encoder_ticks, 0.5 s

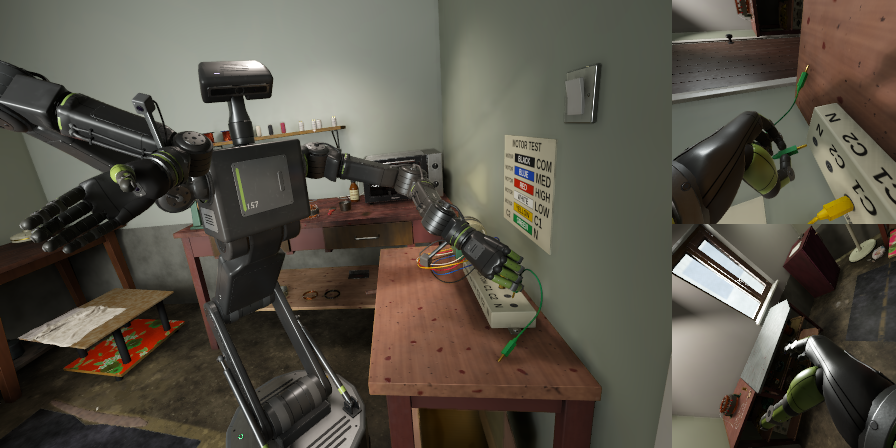R joints -21 133 29 139 -119 110 47, 409 -401 402, 89 -44 -14, -46 -84 -28, 96, tips 15 -12 123, 21 106 124, 4 106 125, -13 107 122, -28 104 102. L joints 63 46 -79 90 13 -43 6, 657 263 90, 62 52 -59, -65 76 -1, 1, tips 18 -34 107, 19 -57 108, 7 -45 63, -10 -43 56, -22 -42 51. Torso joints 401. Base. Camera 908 -408 449, -76 59 -27, 64 76 -13
1809,3562,2383,3626,694,3300,2579,96,15,-12,123,21,106,124,4,106,125,-13,107,122,-28,104,102,2770,2569,1144,3070,2197,1559,2116,1,18,-34,107,19,-57,108,7,-45,63,-10,-43,56,-22,-42,51,401,0,0,2048

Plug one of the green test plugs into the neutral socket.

1809,3562,2383,3627,694,3301,2579,96,15,-12,123,21,106,124,4,106,125,-13,107,122,-28,104,102,2759,2566,1146,3058,2182,1569,2121,0,18,-40,104,20,-51,105,6,-44,63,-10,-44,55,-22,-42,51,401,0,0,2048
